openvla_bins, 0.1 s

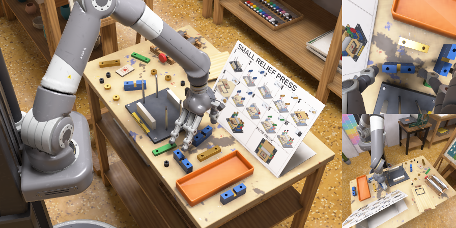R 113 50 1706, 10 77 63, -69 51 -51, 100, tips 0 -63 176, 30 125 157, 0 60 178, -30 125 157. Base. Camera 1305, 0 -71 -71

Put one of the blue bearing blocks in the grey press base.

128 131 131 128 128 128 167 128 128 128 128 128 128 128 128 128 128 128 128 128 128 128
